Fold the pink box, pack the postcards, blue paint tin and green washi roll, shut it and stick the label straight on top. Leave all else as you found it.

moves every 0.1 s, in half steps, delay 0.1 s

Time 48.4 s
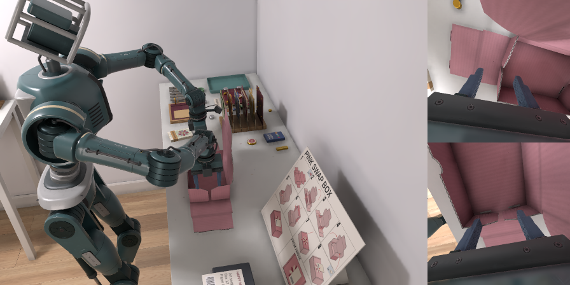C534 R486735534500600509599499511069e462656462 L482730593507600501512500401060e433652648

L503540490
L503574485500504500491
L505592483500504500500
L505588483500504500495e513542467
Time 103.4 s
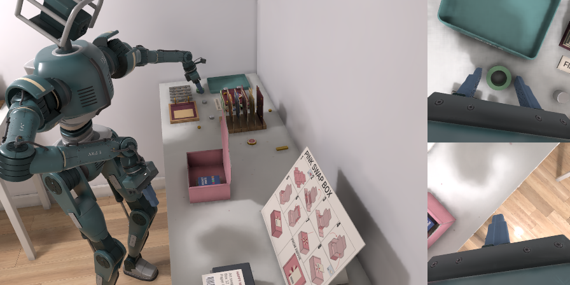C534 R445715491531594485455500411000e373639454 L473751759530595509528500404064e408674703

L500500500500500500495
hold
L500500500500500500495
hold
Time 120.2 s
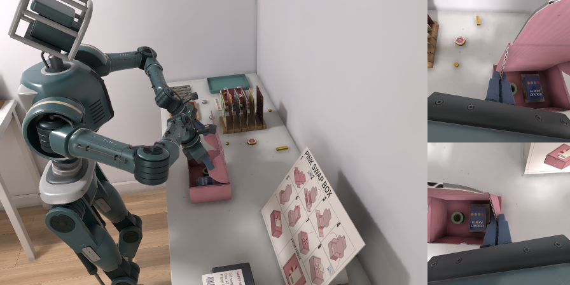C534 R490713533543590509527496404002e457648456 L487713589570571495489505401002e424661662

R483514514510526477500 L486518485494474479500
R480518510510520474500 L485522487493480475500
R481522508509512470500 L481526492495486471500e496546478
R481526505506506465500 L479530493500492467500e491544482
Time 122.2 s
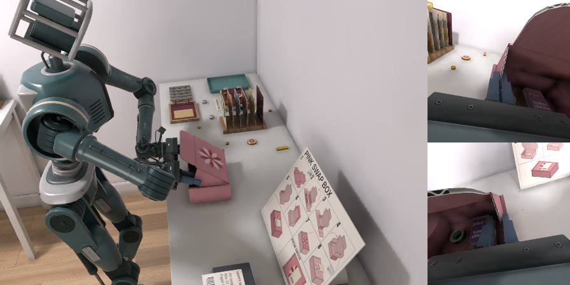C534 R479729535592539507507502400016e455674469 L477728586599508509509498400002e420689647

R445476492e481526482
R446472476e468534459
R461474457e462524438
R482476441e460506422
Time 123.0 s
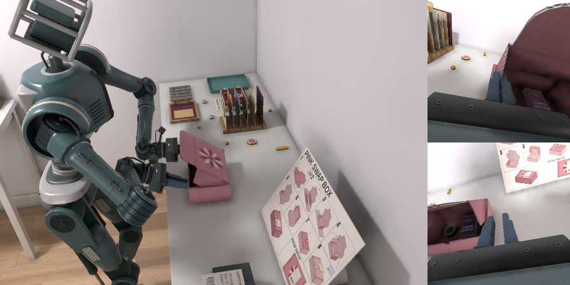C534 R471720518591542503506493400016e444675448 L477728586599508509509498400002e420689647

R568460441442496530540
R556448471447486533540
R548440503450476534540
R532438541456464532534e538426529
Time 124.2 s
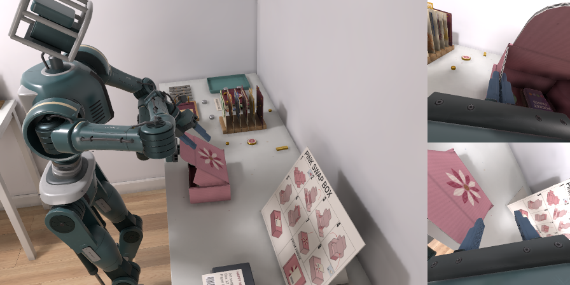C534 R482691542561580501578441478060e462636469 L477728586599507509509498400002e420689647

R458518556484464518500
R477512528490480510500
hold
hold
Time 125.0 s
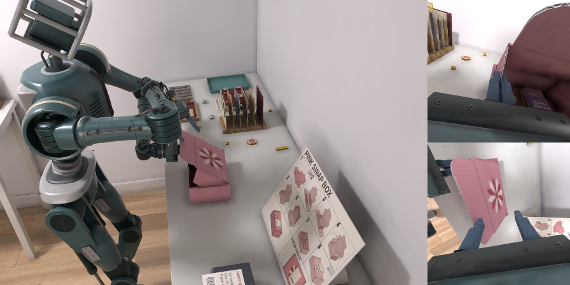C534 R473693555550587504586450508060e464634481 L477728586599507509509498400002e420689647

R492544499500500497500
R486538498501500492500
R486536498501500489500
R490540500501500489500
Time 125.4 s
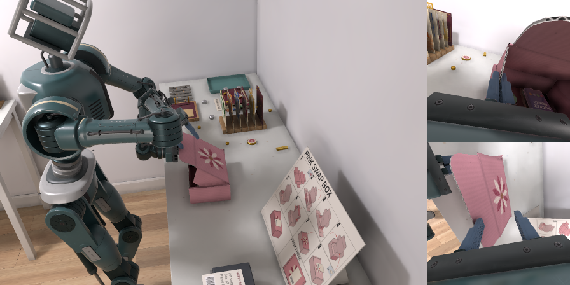C534 R471702555553584505584446507059e464640483 L477729586599507509509499400002e420689647

R500542500
R507542499
R512542499e499516506
R513542500
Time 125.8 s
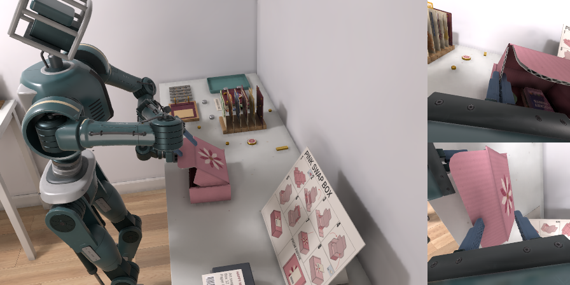C534 R470709555556583505582444507060e464644484 L477729586599507509509499400002e420689647

R513536500
R513530500
R514522499499500498500
R516512500
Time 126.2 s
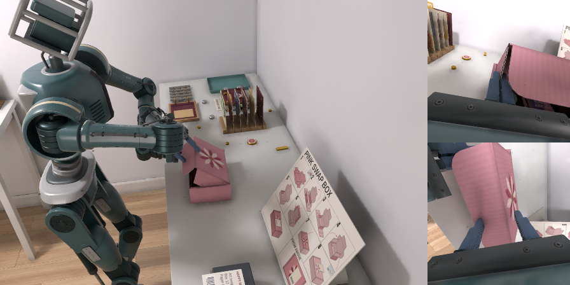C534 R473716555557582505582443507059e464648485 L477729586599507509509499400002e420689647

R502496499
R486482498
R483466498
R489458499 L500502500498500501514
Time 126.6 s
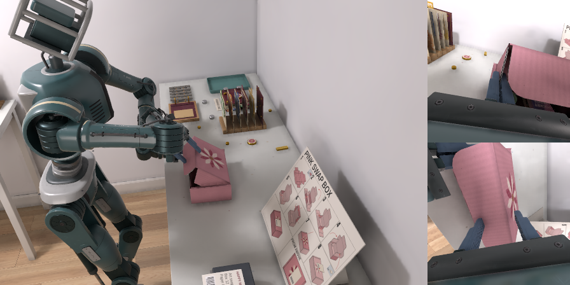C534 R472715555557582505582443508060e464647485 L477729586599508509509499400002e420689647

R494470499
hold
hold
L494498499
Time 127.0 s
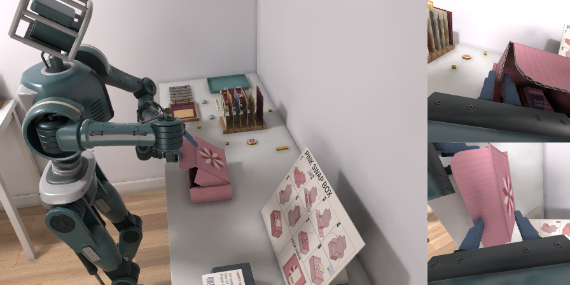C534 R471709554557582505582443508060e464644484 L477729586599509509509498400016e420689647

L468496497
L440494498e485508507
L438490515e481498518
L453486534e476486534
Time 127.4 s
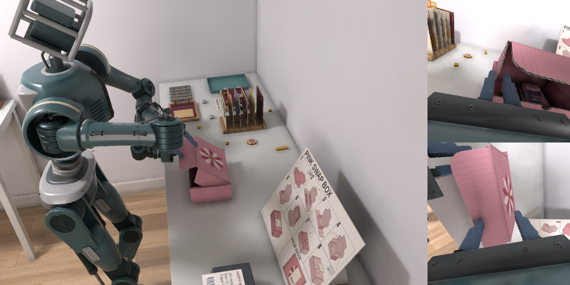C534 R471709554557582505582443508060e464644484 L471728585599509509509498400016e418690648

L472482555e474472548
L491478566504502502500e474454558
L528462565519506518500e485420568
L559450553534512534500e495394568
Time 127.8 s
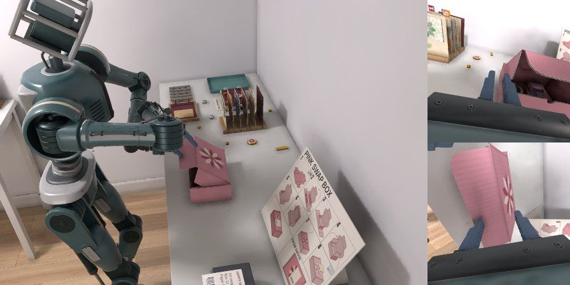C534 R471709554557582505582443508060e464644484 L464724598599511508508502400016e412679661

L572448537538516539500e499394554
L571454526537518537500e503408536
L567462514533518535500
L564472503530518532524
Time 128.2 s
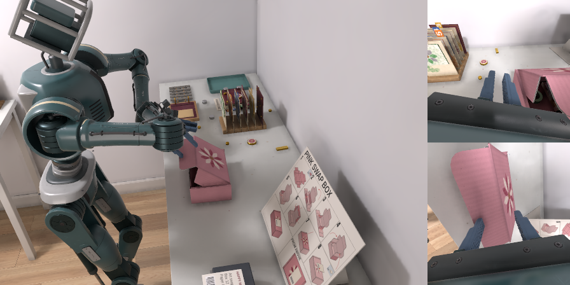C534 R471709554557582505582443508060e464644484 L479713606593536503492528404016e413659670

L566478494531518529500
L568486483529520531500
L570494466530524532500e567446463
L571502452530528532500e579444446
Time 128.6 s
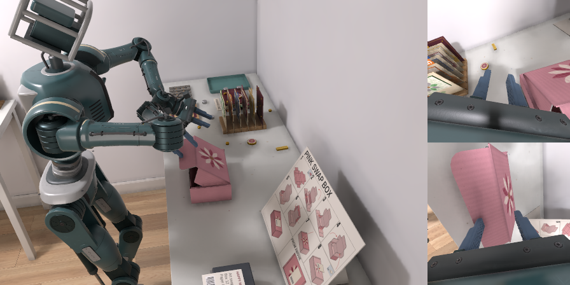C534 R471709554557582505582443508060e464644484 L494709603583556501470544415040e423648665

L569514436527532535500e584450429
Re500500500 L567522420524536534500e583458415
L556530413519538534500e574468409
L543536415513538530500e561482412
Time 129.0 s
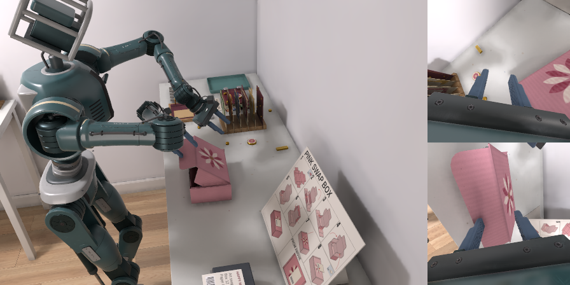C534 R471709554557582505582443508060e464644484 L509712588566575495440548436040e441639648

L534534423508536527500
L525530435504532525500
L517530444500530523500
L512526450499530521500
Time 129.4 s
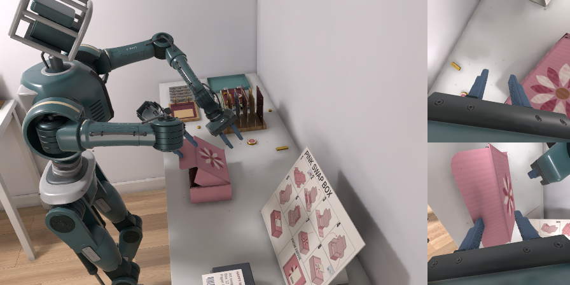C534 R471709554557582505582443507060e464644484 L516718574549586486420538454040e448638635

L505524455499528521500
L504522456498528520500
L502522460495530519500
L500522464493530521500
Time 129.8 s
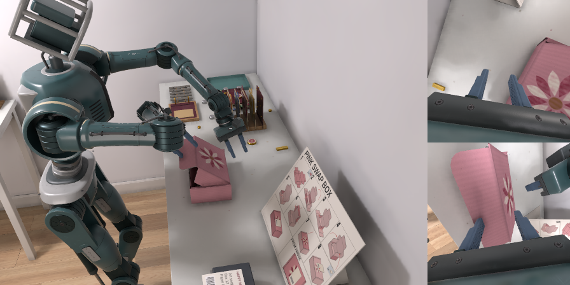C534 R471709554557582505582443507060e464644484 L518724563528593475406522475040e452648624

L499518470494528518500
L499514476495522514500
L499506488498512507500
hold
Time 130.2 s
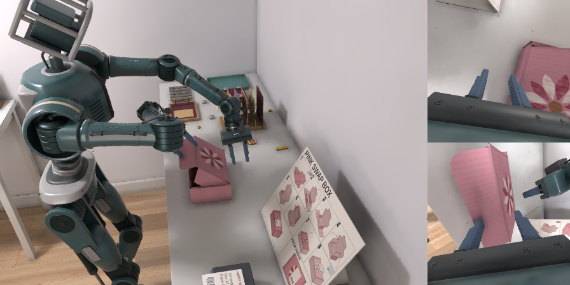C534 R471709554557582505582443507060e464644484 L518727557512594467401510490040e453654617

hold
hold
L500526500500500500500
L500550500
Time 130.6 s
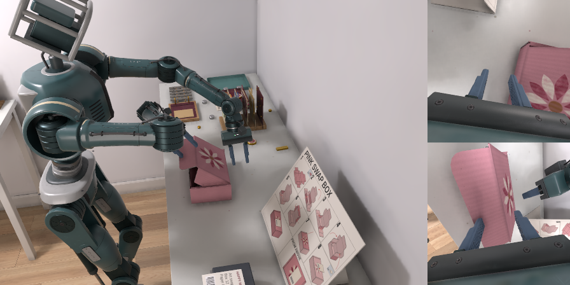C534 R471709554557582505582443508060e464644484 L518728557511594467401509492040e453654616

L500560497500502500500e496532475
L500552497e494526479
L490534497e496516495
R503504500500500500491 L484512500e497502515
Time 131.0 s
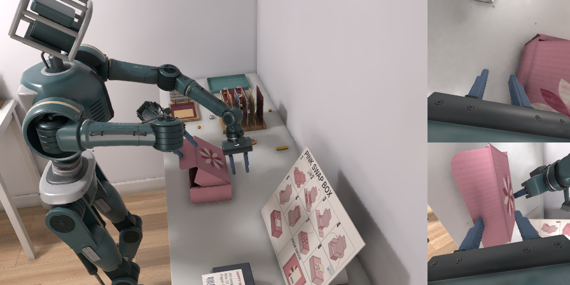C534 R471709554557582505582443507060e464644484 L518739556511594467401509493040e452661612

R503520500500502500500 L488500501e500494513
R504538502
R508544501
R516540500
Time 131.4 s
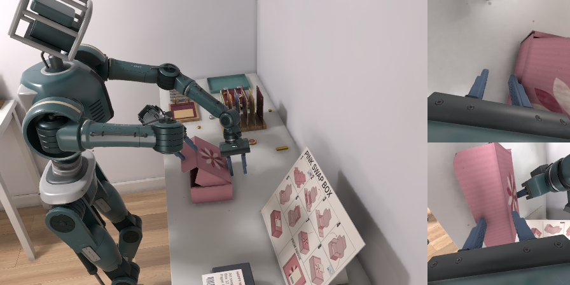C534 R471715555557582504582443507051e464646485 L516740556511594467401509493040e452660613

R521530501
R527522502e500504500
R527514502e500500500
R521512501e500502500
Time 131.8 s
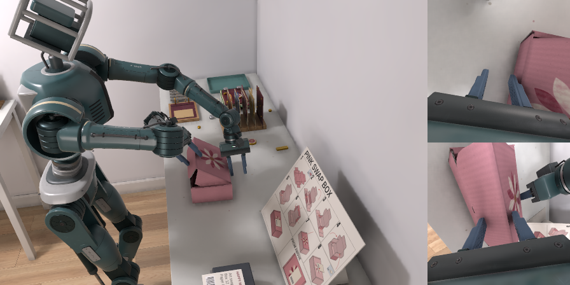C534 R476721555557582504582443507051e464650485 L516740556511594467401509493040e452661613

R513516500
R504520499
R500522500502500499497
R497524500502502499508
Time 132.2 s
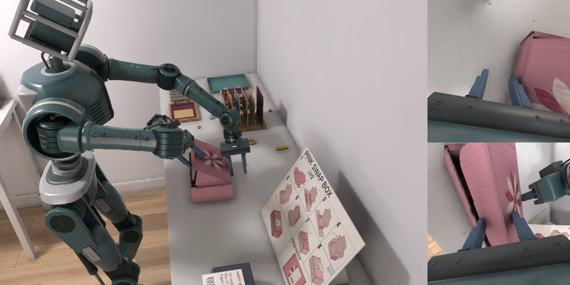C534 R477724555557582504582443507051e464651485 L516740556511594467401509493040e452661614

R497524500500500500490
R497524500498500501506
R494516499499500508500
R493506501500500516500
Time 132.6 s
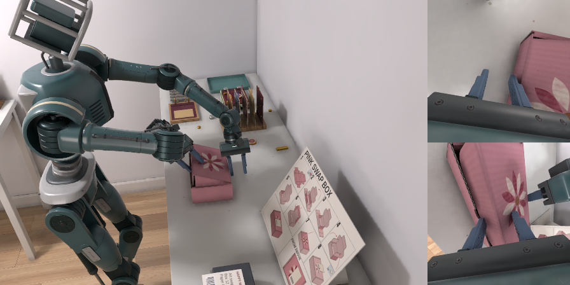C534 R475729555555583504583445507056e464654486 L516740556511594467401509493040e452661614

R492502499499500521500
R489504499498500524514
R482510499500500526500
R479518499498500524500
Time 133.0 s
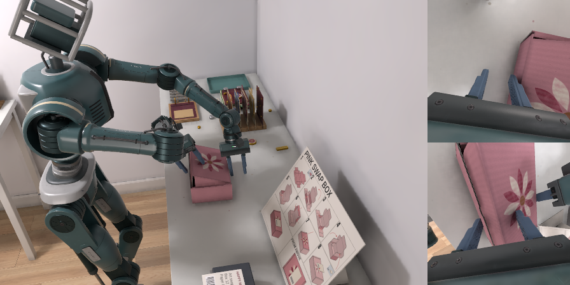C534 R474729555543590503590457507069e464654484 L516740556511594467401509493040e452661614

R482526499498500517500
R489532499e498512507
R492534499
R496532498
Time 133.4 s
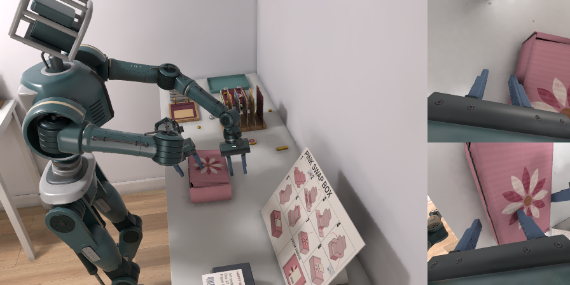C534 R471734555535594503593465507070e463656484 L516740556511594467401509493040e452661614

R497522500
R497512500
R500504500
R497496500 L502492499
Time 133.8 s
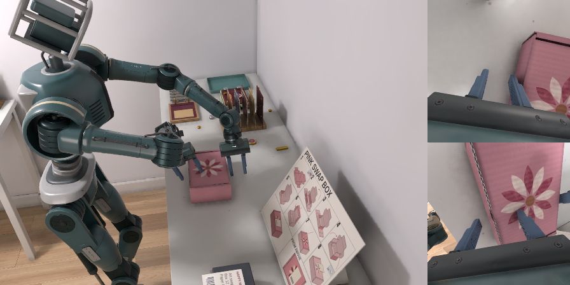C534 R470738555535594503593465507071e463658485 L516740556511594467401509493040e452661613

R484462500 L511458501
R474428500 L521424501
R480442498 L516440500
L504478499
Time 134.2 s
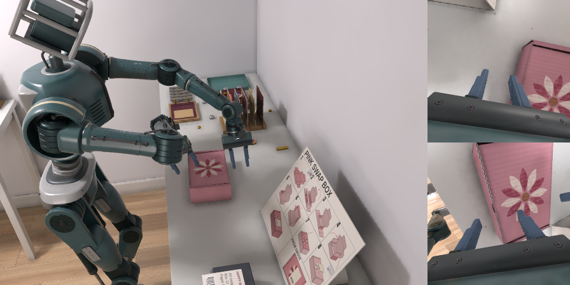C534 R466728554535594503594465507070e464653483 L519729556511594467401509493040e453655614

hold
hold
L490492516500492500500
L477482536501482502500
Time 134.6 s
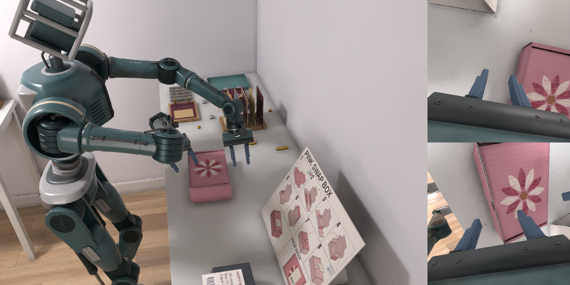C534 R467728554534594503594466507070e464653483 L518728556511594467401509492040e453655614

L466474554500472503500e486456580
L458472563500464503500
L453474567499458506500
L451482564499458506500
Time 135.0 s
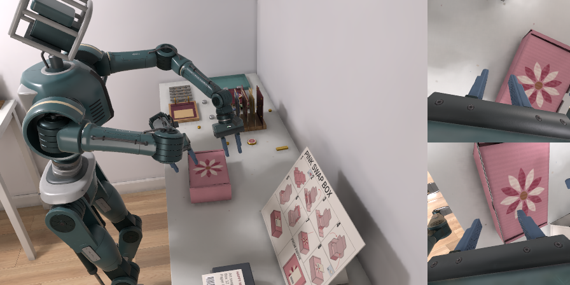C534 R467728554534594503594466507070e464653483 L511723568517594470405508470040e450647630

L456490557499456506500
Re500500500 L458494550499454506500e473468547
L464498541499452508500e481470530
L469500535501450512500
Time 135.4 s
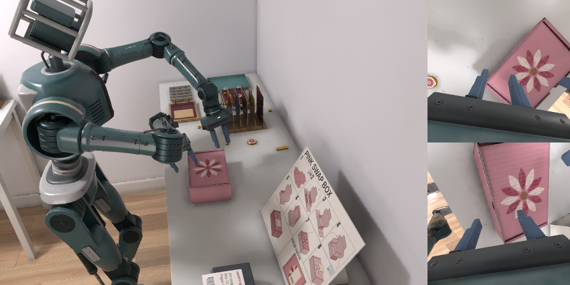C534 R467728554534594503594466507070e464653483 L501721580523594476420504440040e443639644

L478498524504454512500
L486494518505464509500
R500500500 L493496508502480506500
hold
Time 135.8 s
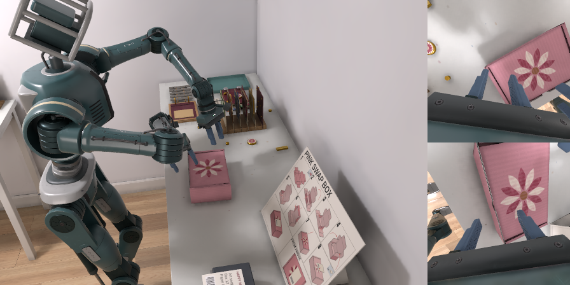C534 R467728554534594503594466507070e464653483 L497720585522596485441501419040e442635646

hold
L500500500
B499500499
B495496492
B487488478
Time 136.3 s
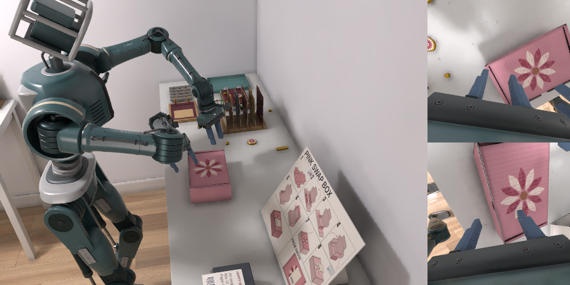C534 R466728554534594502594466507070e462653482 L497720585521597485442500419040e442635645

B478479464
B471474454
B469472451
B470474453
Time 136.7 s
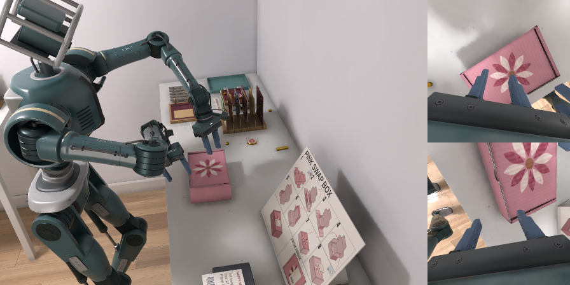C534 R459728537534594499594466498070e450653467 L492720565520597483435500424040e443635631

B475478460
B483485472
B492493487
hold
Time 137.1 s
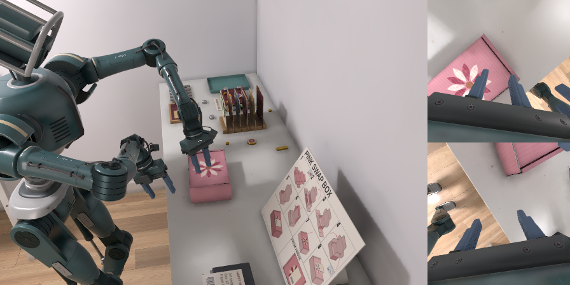C534 R447728515534594495593465487070e429653447 L483719539518597481426500433040e443635611

hold
hold
hold
hold
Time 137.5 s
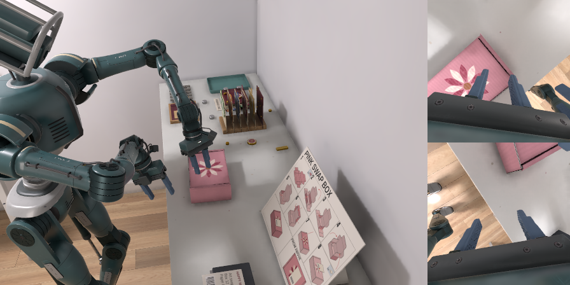C534 R447728516534594495593466487070e429653447 L483720539518597481426500433040e443635610

hold
R506502472499500486491 L504500515501492502491
R513502442498498471500 L511498530501482504500
R521496417499496460500 L515496542502474506494
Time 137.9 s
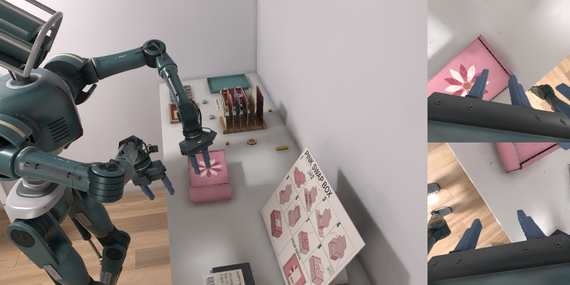C534 R448728513538592495592462487068e428653445 L484720540517597481427500431036e442635611

R527488405501494453491 L517496550502470506500
R530480398502492450500e450490407 L518496555502468506500
R531476397503492452491e439490406 L518496555503468508500
R534472397505490455500e416500396 L518496552503468508500
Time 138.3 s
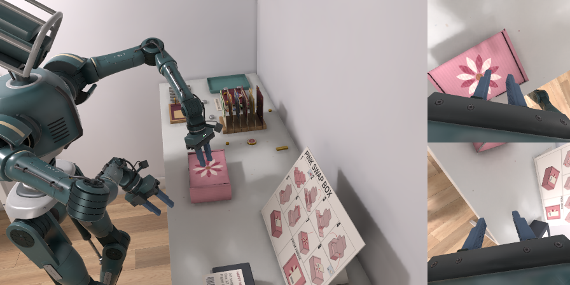C534 R454725491569572498572431490048e417651422 L487719552516598487446498416030e440635616

R535472396505490458491e388520389 L518496552505468506500
R535474392505488461500e373518399 L517496550504468505500
R536478388503488462495e374512421 L517496550502468506500
R535484386501488466500e382508440 L518498552502468506500
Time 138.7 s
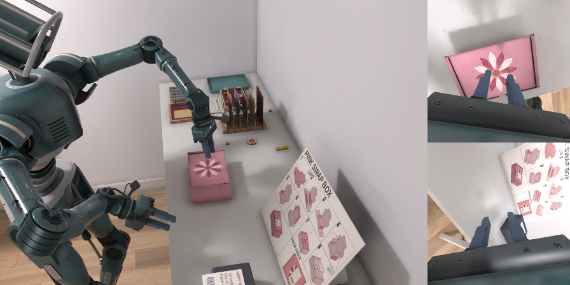C534 R460720471586551506552415491035e398654405 L490718562514599492465498406030e438634619

R530492385501486472500e400502459 L517498550503470508500
R525504389500484477500e425492472 L514496547503472508500
R522514399498484481500 L513496543502474506500
R519522404495486487500 L514498540502476503500
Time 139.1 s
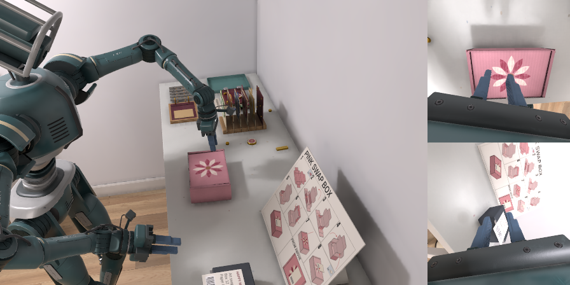C534 R467718447594532515533406494030e377654395 L494717572510599497487498401030e437634621

R515530409494486492500 L510500535502478503500
R511530423493488495500 L508498529501480504500
R507528441495490497500 L507498522501484504500
R505516471 L505500513
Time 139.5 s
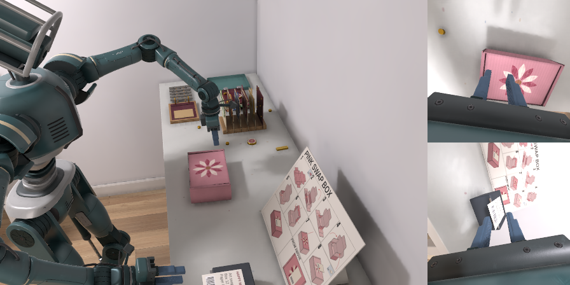C534 R470724427594526523527404501030e372655394 L496717580508600500504499400030e436634623

R501504492
R500498500500500500500
L500498500
R501500502
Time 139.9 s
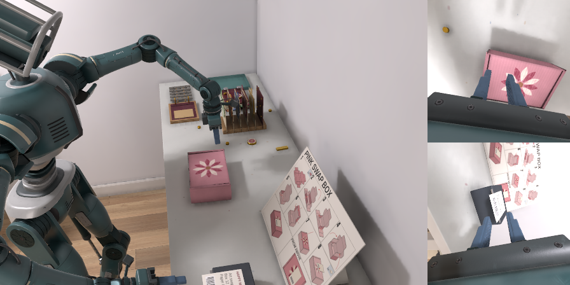C534 R471726423593526526526403503030e373656394 L496717582507600500507500400030e436635623

hold
R501500502
R501498502
hold
hold
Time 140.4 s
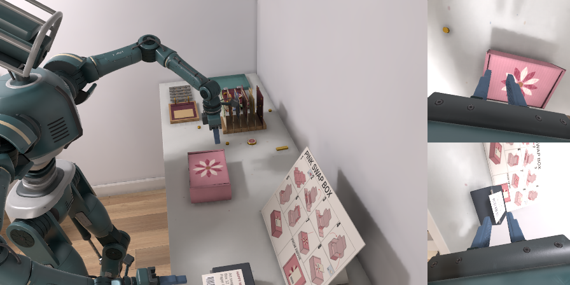C534 R471726424593526526526403503030e373656394 L497717582507600500507500400030e436634623

hold
R519512505500500500496
R537522509e545516515
R547526511500502500500
R549522510
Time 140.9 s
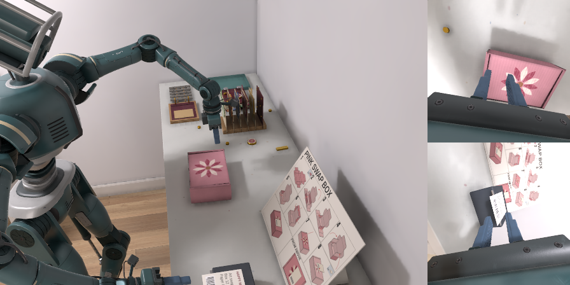C534 R475729425593526526526403503026e377658396 L496717582507600500507500400030e436634623

R547518511
R544514511
R526510507
hold
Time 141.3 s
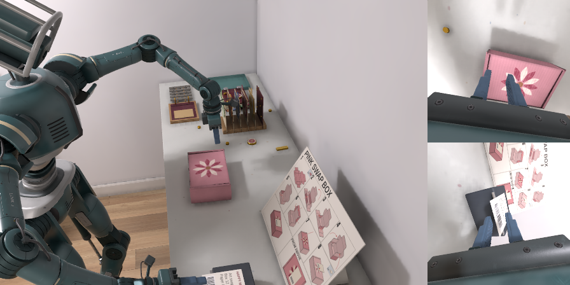C534 R485733427593525525526403503026e387662401 L497717582507600500507500400030e436634623

hold
R500498500500500500491
R502500499
hold
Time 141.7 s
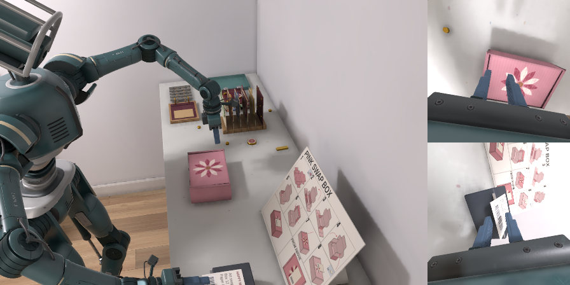C534 R486733427593526525526403503026e387662401 L497717582507600500507500400030e436634623

R500500500500500500492
hold
R500500500500500500496
hold
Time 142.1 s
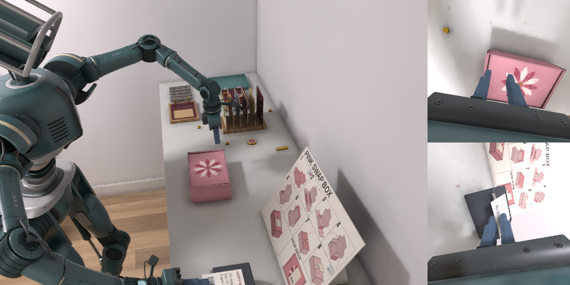C534 R486733427593526525526403503009e388662401 L497717582507600500507500400030e436635623

R500500500500500500497
hold
hold
hold
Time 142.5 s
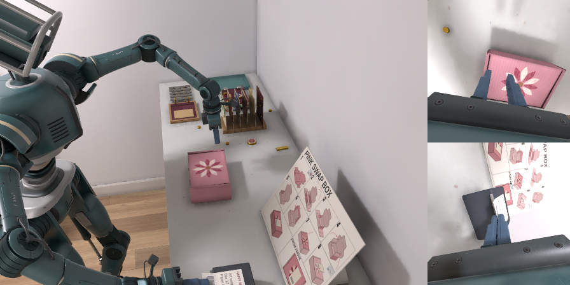C534 R486732427594524525524403503000e387662401 L496717582507600500507500400030e436634623

R499500498501500507500
R499490498499500511500
R500476500499500511500
R500466500499500508500
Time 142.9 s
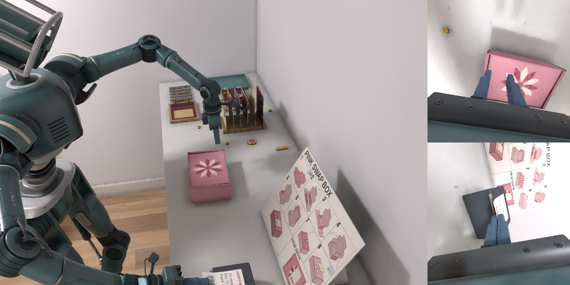C534 R487731427592529525529404504000e387661400 L497717582507600500507500400030e436635623

R494452499499500506500
R490434497501500504500
R486430498500500503500e464460480
R487434500500500503500 Le500492497
